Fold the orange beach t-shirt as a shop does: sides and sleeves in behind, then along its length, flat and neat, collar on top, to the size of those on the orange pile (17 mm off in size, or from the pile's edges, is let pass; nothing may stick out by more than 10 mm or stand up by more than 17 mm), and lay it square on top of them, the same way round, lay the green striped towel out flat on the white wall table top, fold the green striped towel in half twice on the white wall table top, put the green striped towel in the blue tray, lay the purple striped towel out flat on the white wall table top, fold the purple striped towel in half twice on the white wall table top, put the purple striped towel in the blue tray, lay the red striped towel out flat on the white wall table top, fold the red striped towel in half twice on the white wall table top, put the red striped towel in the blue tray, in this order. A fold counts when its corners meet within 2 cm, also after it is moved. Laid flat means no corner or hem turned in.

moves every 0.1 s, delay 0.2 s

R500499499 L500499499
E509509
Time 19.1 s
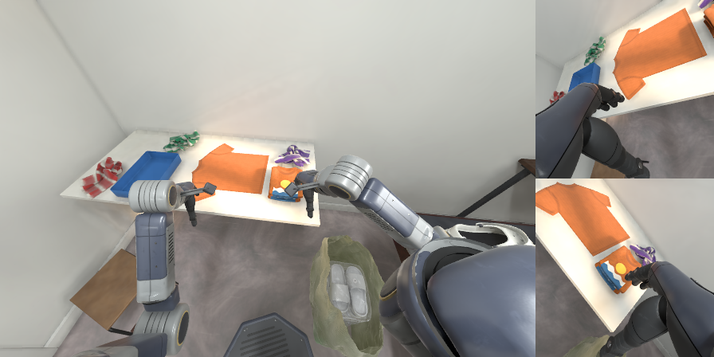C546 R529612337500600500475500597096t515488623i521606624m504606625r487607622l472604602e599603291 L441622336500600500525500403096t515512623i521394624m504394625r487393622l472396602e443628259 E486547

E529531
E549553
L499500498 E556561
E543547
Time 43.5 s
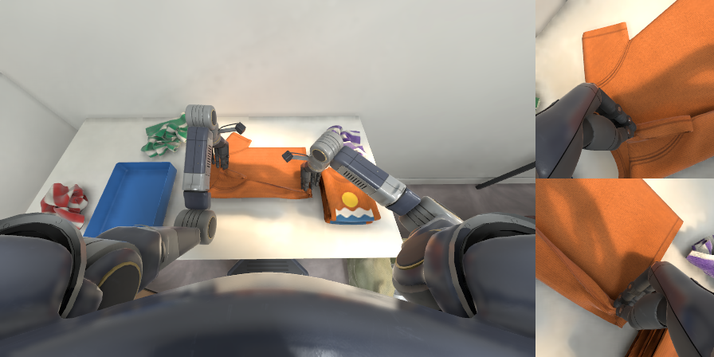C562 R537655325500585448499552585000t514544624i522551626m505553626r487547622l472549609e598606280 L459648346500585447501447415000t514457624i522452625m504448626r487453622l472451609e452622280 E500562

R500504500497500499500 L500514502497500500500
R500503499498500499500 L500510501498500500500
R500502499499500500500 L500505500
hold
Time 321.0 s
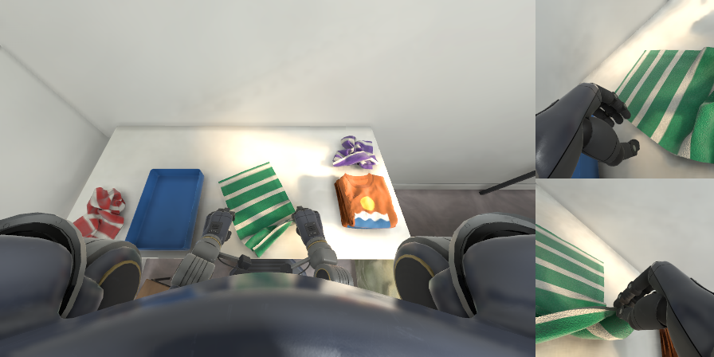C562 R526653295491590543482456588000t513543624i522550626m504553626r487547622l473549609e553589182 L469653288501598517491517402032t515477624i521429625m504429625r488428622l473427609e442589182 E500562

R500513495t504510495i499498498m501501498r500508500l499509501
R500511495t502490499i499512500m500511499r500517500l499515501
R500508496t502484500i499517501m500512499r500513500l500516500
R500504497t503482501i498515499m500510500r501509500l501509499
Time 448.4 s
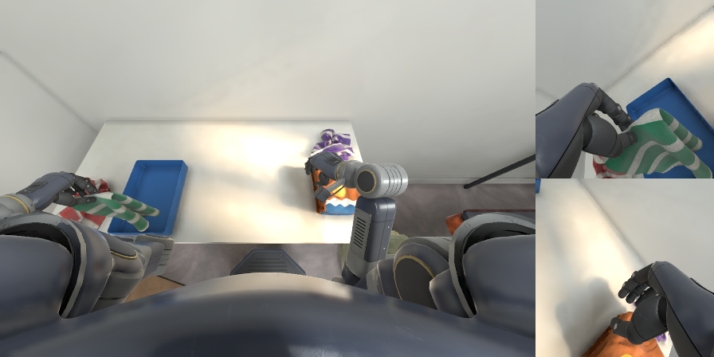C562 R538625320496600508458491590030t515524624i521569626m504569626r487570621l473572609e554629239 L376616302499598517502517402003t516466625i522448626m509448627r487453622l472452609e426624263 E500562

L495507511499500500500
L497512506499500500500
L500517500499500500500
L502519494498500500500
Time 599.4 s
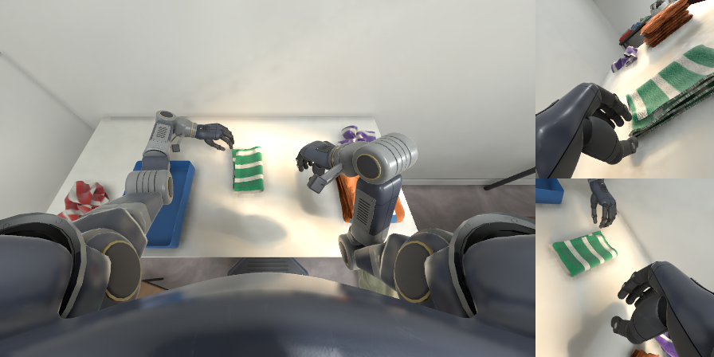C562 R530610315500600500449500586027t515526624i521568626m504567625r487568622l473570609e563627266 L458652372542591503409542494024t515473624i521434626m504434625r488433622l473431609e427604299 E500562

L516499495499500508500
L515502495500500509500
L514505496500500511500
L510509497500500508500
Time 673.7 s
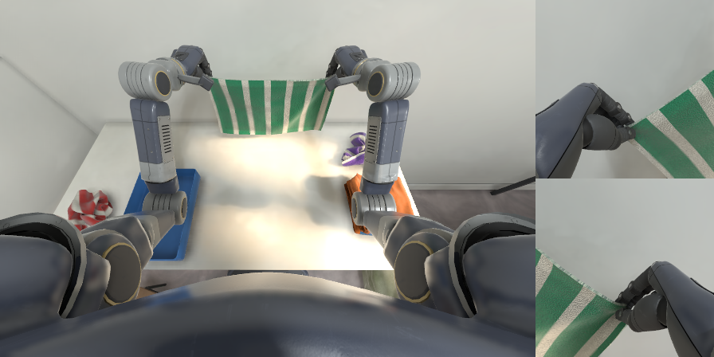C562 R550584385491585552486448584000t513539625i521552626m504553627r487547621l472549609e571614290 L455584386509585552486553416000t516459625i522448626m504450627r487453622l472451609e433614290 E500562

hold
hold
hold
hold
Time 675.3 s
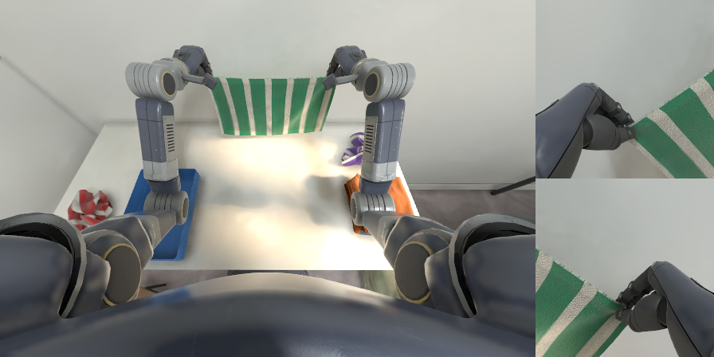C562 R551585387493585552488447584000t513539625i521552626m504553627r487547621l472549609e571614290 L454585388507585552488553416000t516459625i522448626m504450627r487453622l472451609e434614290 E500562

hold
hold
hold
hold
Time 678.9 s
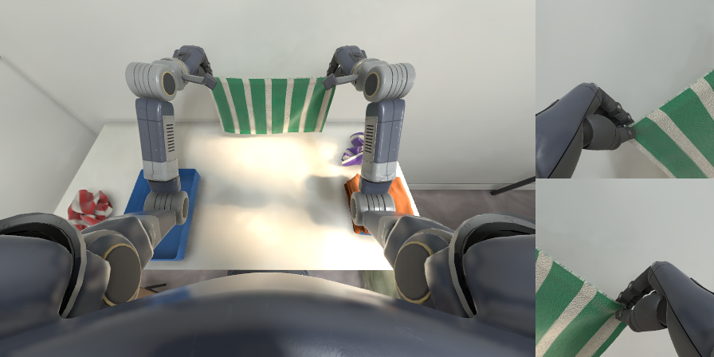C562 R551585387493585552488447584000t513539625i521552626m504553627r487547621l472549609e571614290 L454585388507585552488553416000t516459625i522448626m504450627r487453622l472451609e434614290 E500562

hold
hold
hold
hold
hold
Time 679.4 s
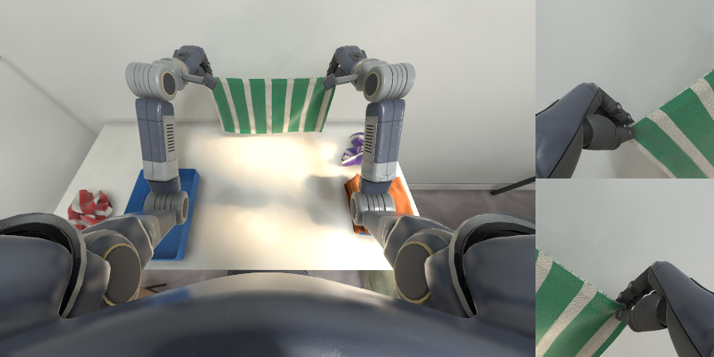C562 R551585387493585552488447584000t513539625i521552626m504553627r487547621l472549609e571614290 L454585388507585552488553416000t516459625i522448626m504451627r487453622l472451609e434614290 E500562

hold
R501505499 L499505498
R501511498 L499511498
R500516496500501500500 L499516497500499500500
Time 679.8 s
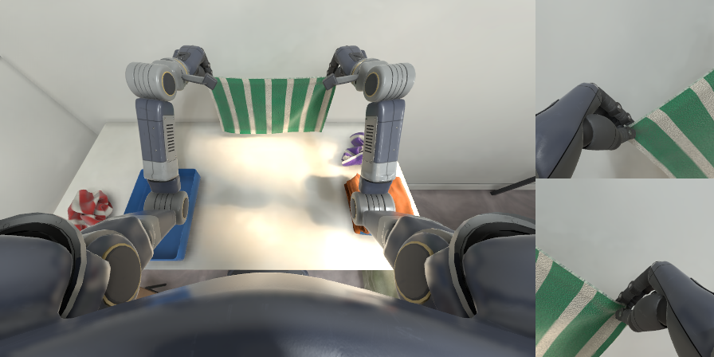C562 R551585387493585552488447584000t513539625i521552626m504553627r487547621l472549609e571614290 L454585388507585552488553416000t516459625i522448626m504450627r487453622l472451609e434614290 E500562

R500520495 L499520494
R500523492501501500500 L500523491500499500500
R501524488501502500500 L500524488500498500500
R500523483500502500500 L500523484
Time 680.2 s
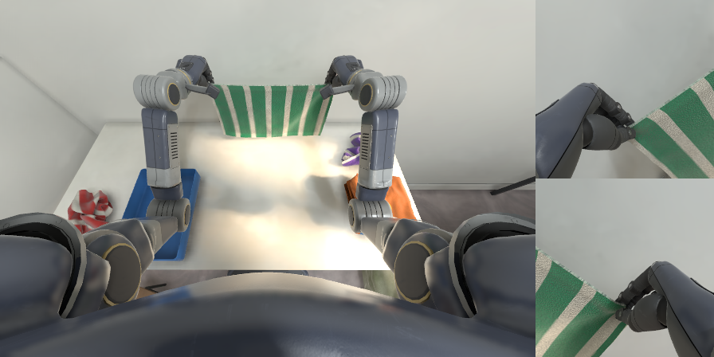C562 R551592386493585552489447584000t513539625i521552626m504553627r487547621l472549609e569618285 L454591386507585552489553416000t516459625i522448626m504451627r487453622l472451609e435618285 E500562

R500521480 L500522480500499500500
R500520478500501500500 L499521478500499500500
R500520478500501500500 L499520478500499500500
R500520478 L500519478500499500500
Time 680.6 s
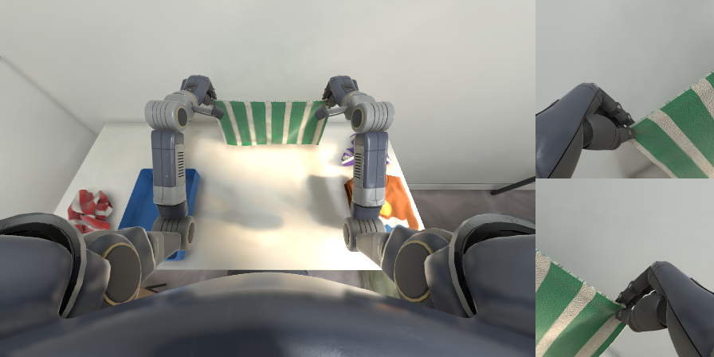C562 R551602380494585553491447584000t513539625i521552626m504553627r487547621l472549609e565624273 L454602380506585553490553416000t516459625i522448626m504451627r487453622l472451609e438624274 E500562

R500519478499501500500 L500519478
R500519478 L499519478499499500500
R500519478499501500500 L499519478
R500519478 L500519478
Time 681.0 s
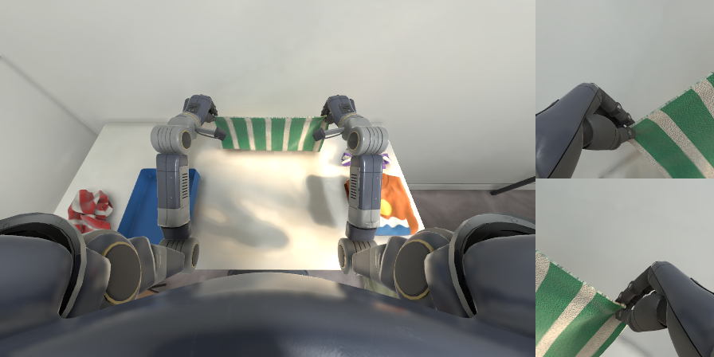C562 R551611371495585553492447585000t513539625i521552626m504553627r487547621l472549609e561628260 L454611371505585553492553416000t516459625i522448626m504451627r487453622l472451609e442628261 E500562

R500519478499500500500 L500519478499500500500
R501519478499500500500 L499519478498499500500
R501519478499501500500 L499519478
R500519478499501499500 L500519478
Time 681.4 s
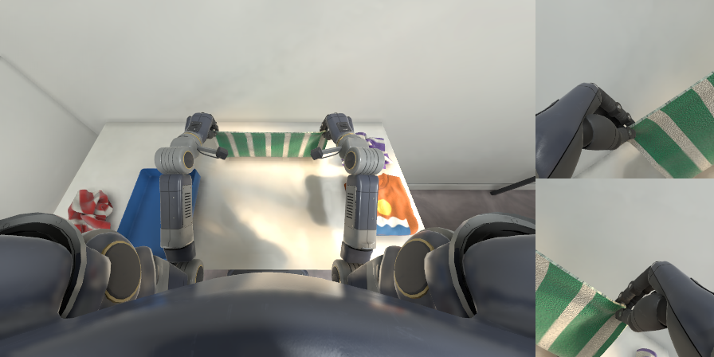C562 R551620361495586552493448585000t513539625i521552626m504553627r487547621l472549609e555630247 L454619362505586552492552415000t516459625i522448626m504451627r487453622l472451609e447630247 E500562

R500519478498501499500 L500519478499500500500
R500519479 L499520478498499500500
R500520479499500500500 L499520478
R500520478499500500500 L500519478499499500500
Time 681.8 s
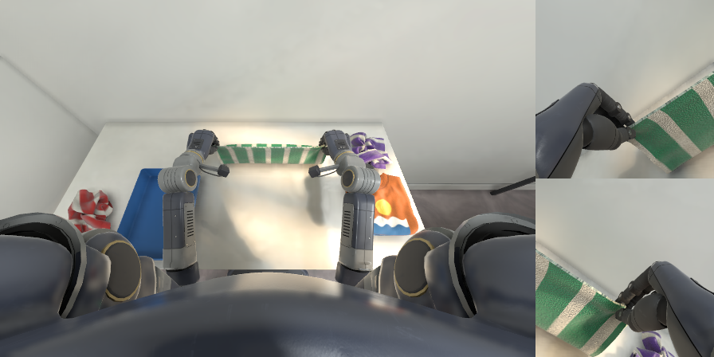C562 R551628352497587550494450586000t513539625i521552626m504553627r487547621l472549609e549628234 L454628353504586550493550414000t516459625i522448626m504451627r487453622l472451609e453628234 E500562

R501519478498501500500 L500519478e514489475
R501519478 L499519478498500500500
R500519478 L500519478
R500519478498501500500 L500519478499499501500
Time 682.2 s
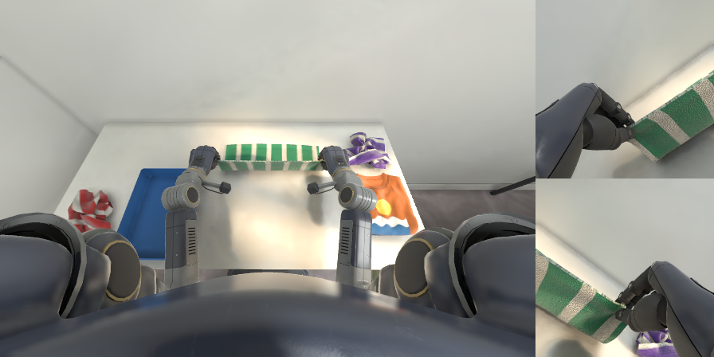C562 R551637343497587548494452587000t513539625i521552626m504553627r487547621l472549609e543624222 L454637343503587549494549413000t516459625i522448626m504451626r487453622l472451609e459624221 E500562

R500519477 L499519478499499501500
R500519477 L499519478498499500500
R501519477498501500500e499486479 L500518477
R501517477e499486481 L500517477498499500500
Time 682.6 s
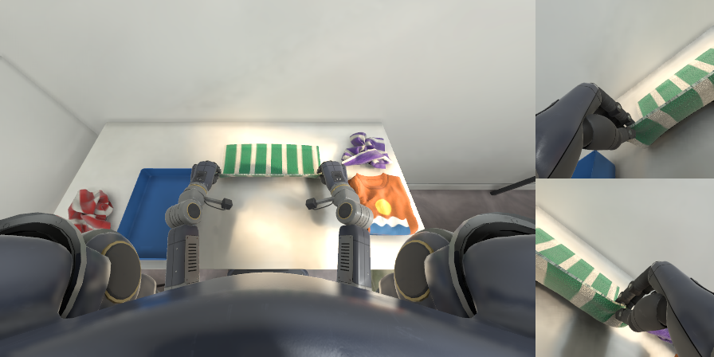C562 R551645333497588547495453588000t513539625i521552626m504553627r487547621l472549609e541618211 L453645334502588547495547412000t516459625i522448626m504451626r487453622l472451609e461619211 E500562

R500516477498501500500e503486480 L499517477498499500500
R500515478498501500500e506487482 L499515478498499500500
R501513481498501500500 L500513480
R501510485 L500510485499499500500
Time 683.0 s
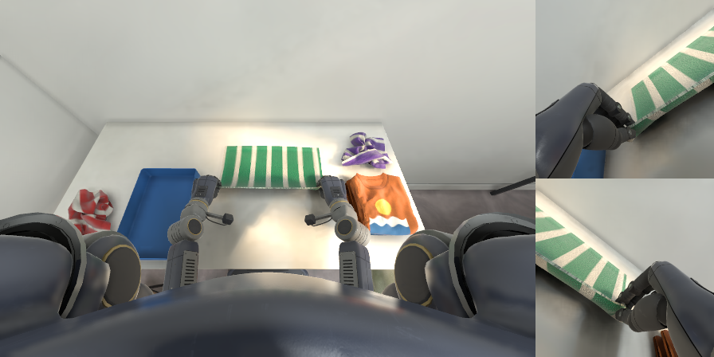C562 R551653323498590545496455589000t513539625i521552626m504553627r487547621l472549609e541612202 L453653324502590544496545411000t516459625i522448626m504451626r487453622l472451609e460613202 E500562

R500507489499500499500 L499507490
R500504494 L499504494499500500500
L500501498
hold
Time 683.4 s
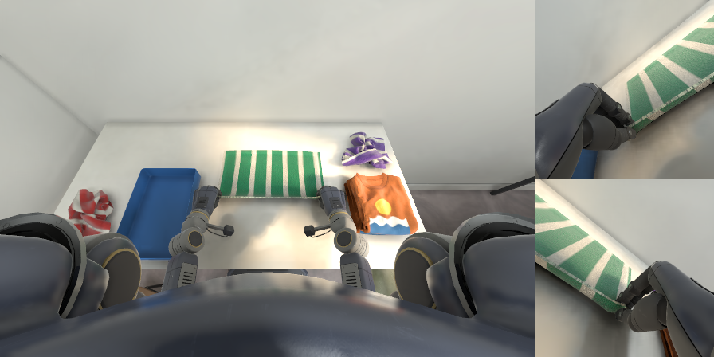C562 R551658317499590543497457590000t513539625i521552626m504553627r487547621l472549609e544608197 L453658317502590543497543410000t516459625i522448626m504451626r487453622l472451609e457608196 E500562

hold
Li498513495
Rt504511496i500496498m500498498r500506501l499506501 Lt500487494i499505497m500501497r500494500l499494501
Rt503495499i500510500m500511499r500513501l498515501 Lt499506499i499491500m500486501r499485501l498487501
Rt502484500i500518501m500516499r499522501l500521500 Lt499519500i500483500m500481501r500478500l499477500
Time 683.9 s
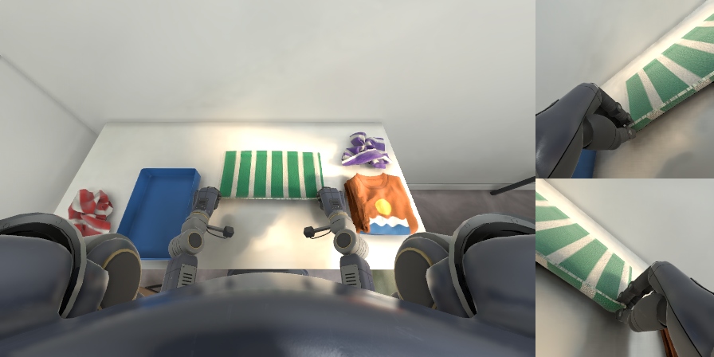C562 R551658316499591542497458590000t513539625i521552626m504553627r487547621l472549609e544608196 L453658317502590543497543410000t516459625i522447626m504451626r487453622l472451609e457608196 E500562

Rt501481500i499518499m500513499r500516500 Lt499522500i499483500m501478500r500484500l501482499
Rt500486500i499515498m500513498r501508499l501507499 Lt499515500i500488499m501488498r501492499
Rt500495500i499510498m500509499r501506499l501506499 Li500495499m500495499r501494499l502496499
Rm500507499 Lt500501500
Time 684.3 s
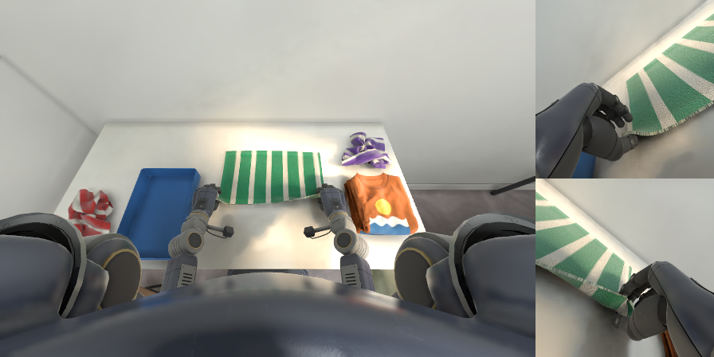C562 R551658316499591542497457590026t515526625i521568626m504568626r487567622l472569610e544608196 L453658317502590543497543410026t515474625i521432626m504432627r487433622l471429610e457608196 E500562

Lm500501500r500497500
Rm500501500 Li500501500m500501500
Ri500498500m500499501
Ri500497500
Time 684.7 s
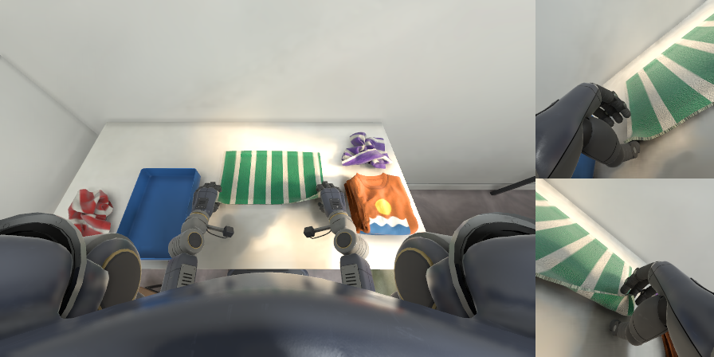C562 R551658316499591542497458590041t515521625i520578624m504577624r488573622l473575609e545608196 L453658317502590543497543410036t515479625i521428625m504428625r488427622l473426609e457608196 E500562

Ri501496501m500498501
Rm500497500
Ri500497501
Rm500498500
hold
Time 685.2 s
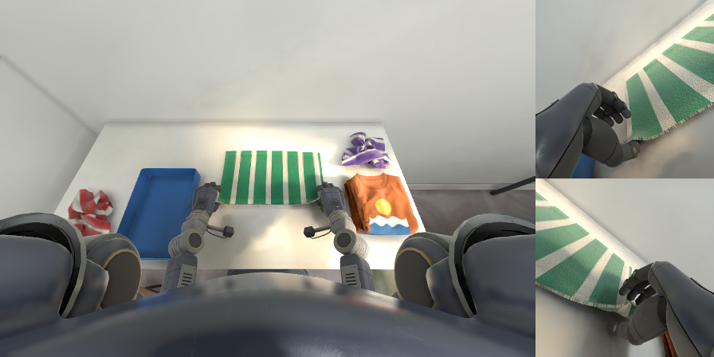C562 R551658316499591542497458590038t515521625i521574625m504574625r488573622l473575609e545608196 L453658317502590543497543410036t515479625i521428625m504428625r487427622l473426609e457608196 E500562

hold
R500499499 L500499499
R500499497 L500499497
R500499495 L500498495
R500498494 L500497494
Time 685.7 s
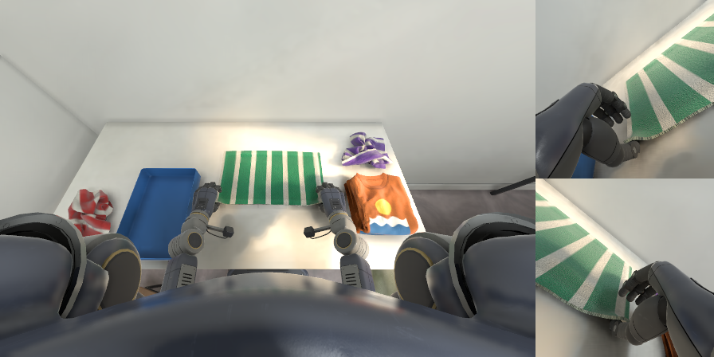C562 R551658316499591542497458590036t515521625i521572626m504573625r488573622l473575609e545608196 L453658316502590543497543410036t515479625i521428625m504428625r487427622l473426609e457608196 E500562

R500497494 L500497494
R500497492 L500497492
R500497491 L500498491
R500497491 L500497491
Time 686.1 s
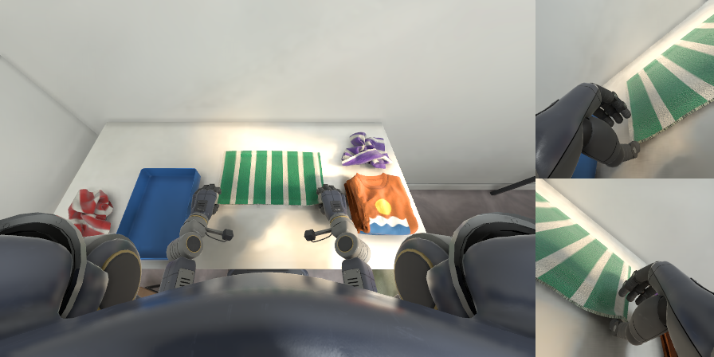C562 R551657313499590543497457590036t515521625i521572626m504573625r488573622l473575609e546605194 L453657314502590543497543410036t515479625i521428625m504428625r487427622l473426609e456606194 E500562

R500497490 L500497490
R500497490 L500497490
R500497491 L500498491
R500498495 L500498495
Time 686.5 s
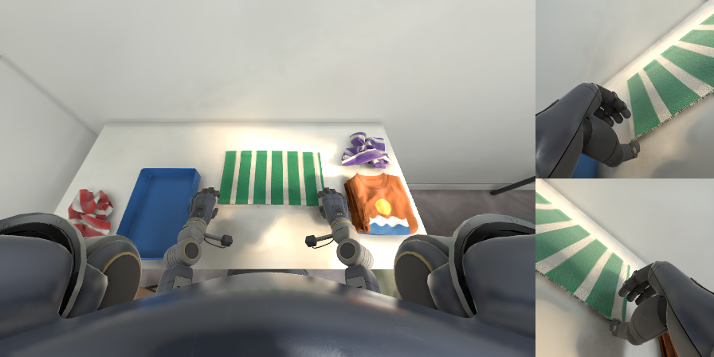C562 R551656309499591542497458590036t515521625i521572626m504573625r488573622l473575609e548601190 L453656309502590543497543410036t515479625i521428625m504428625r487427622l473426609e454602190 E500562

hold
hold
hold
hold
hold
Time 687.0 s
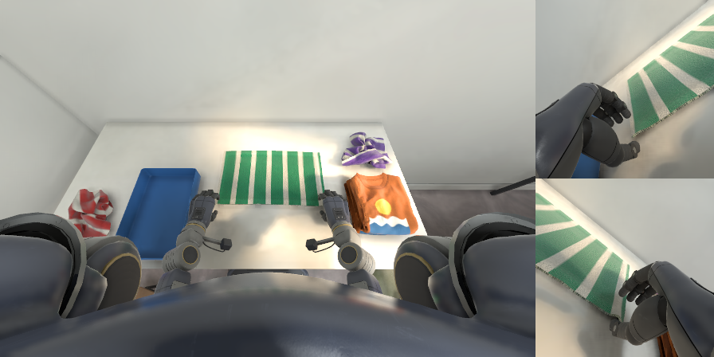C562 R551655307499591543497457590036t515521625i521572626m504573625r488573622l473575609e550599188 L453655308502590543497543410036t515479625i521428625m504428625r487427622l473426609e453599188 E500562

R499501501 L500501501
L501501501
R499500500
L500500500
hold
